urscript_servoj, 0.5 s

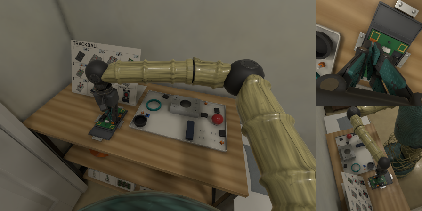R joints 95 -7 89 97 94 88 -82, 500 353 866, 0 0 -100, -10 99 0, 4. Torso joints 524. Base. Camera 129 23 1375, 68 20 -70, 29 -96 0
servoj([1.6508, -0.1259, 1.5541, 1.6928, 1.6423, 1.5393, -1.4277])
rq_move(246)
set_torso([0.524])
set_base([0.000, 0.000, 0.0000])

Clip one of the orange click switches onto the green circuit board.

servoj([1.6461, -0.1366, 1.5462, 1.6999, 1.6355, 1.5317, -1.4095])
rq_move(255)
set_base([0.000, 0.000, 0.0003])
